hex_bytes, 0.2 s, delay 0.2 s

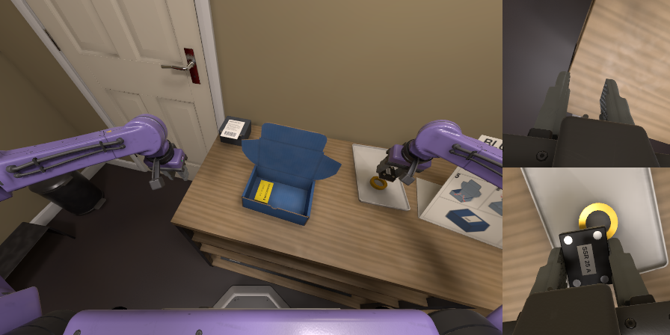R 470 513 388, 10 96 26, 93 0 -36, 45. L -233 491 353, 1 98 17, 100 0 -7, 34. Base. Head 0 52. Camera 624, 0 79 62, 100 0 0

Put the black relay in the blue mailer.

5E86B573780C79D7E48BE800800800800800800A3D800800800800800
